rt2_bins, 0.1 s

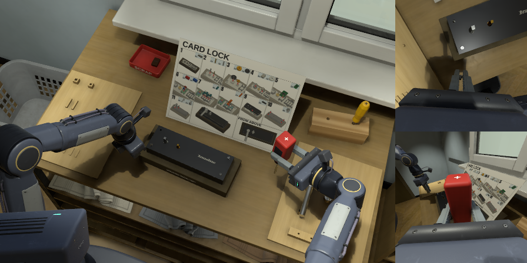R 544 -315 282, 43 85 -31, 89 -45 1, 42. L 465 112 120, 10 -8 -99, -47 -88 2, 8. Base. Camera -81 -298 1413, 46 17 -87, 36 -93 1

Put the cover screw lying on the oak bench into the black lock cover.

0 128 128 128 128 128 128 181 134 127 129 120 117 125 255 128 128 128
